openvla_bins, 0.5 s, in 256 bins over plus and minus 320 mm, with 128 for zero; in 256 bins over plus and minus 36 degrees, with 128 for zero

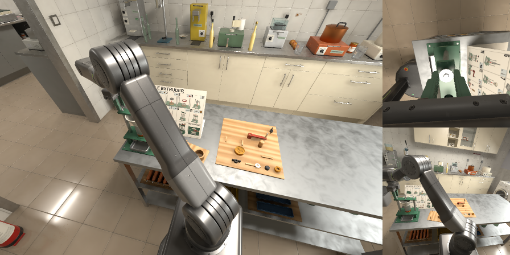R -365 -112 803, 0 71 71, 22 -69 69, 27. Base. Head 13 45. Camera 762, 0 -71 -71

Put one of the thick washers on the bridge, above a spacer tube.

128 131 131 128 128 128 54 128 128 128 128 128
